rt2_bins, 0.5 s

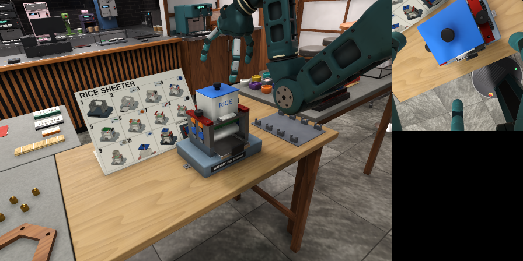R 483 -213 1139, 24 -13 -96, -97 -5 -24, 140, tips 0 -79 153, 68 39 152, -67 39 153. Base. Camera 224 445 1311, 44 -75 -48, -88 -47 -7

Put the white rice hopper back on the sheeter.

1 128 128 128 128 128 128 14 128 128 128 128 128 128 128 128 128 128 128 128
